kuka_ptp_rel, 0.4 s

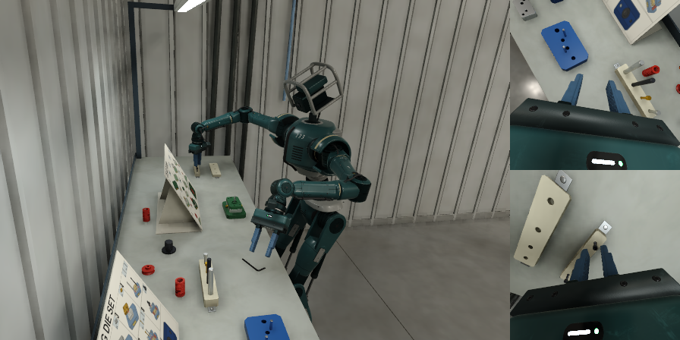R joints 105 71 -117 81 -83 77 -123, 462 -490 73, 1 0 -100, 75 66 0, 22. L joints 77 76 -70 81 -122 68 46, 541 613 179, 49 41 -77, 63 -78 -2, 44. Torso joints 426. Base. Camera 968 1523 817, -37 -86 -35, -92 38 6

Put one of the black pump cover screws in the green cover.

R: PTP_REL {A1 -2.16, A2 -0.62, A3 -0.22, A4 -0.78, A5 0.04, A6 -2.24, A7 -0.71}
